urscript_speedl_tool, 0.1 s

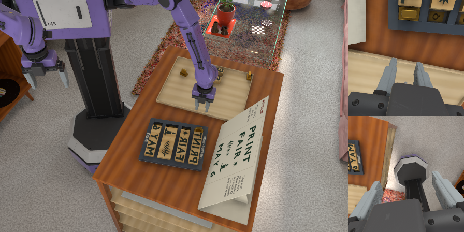R -400 744 706, 0 100 0, -100 0 -8, 94. L 138 1071 873, 0 100 0, -96 0 29, 34. Base. Camera 1156, 1 79 61, 100 -1 0

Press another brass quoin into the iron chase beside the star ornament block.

speedl(in_tool([0.000, 0.000, 0.000, 0.00, 0.00, 0.00]), a=5) # right
rq_move(0) # right
speedl(in_tool([-0.276, 0.054, -0.003, 0.01, 0.00, 0.33]), a=5) # left
rq_move(162) # left
set_base([0.000, 0.000, 0.00])
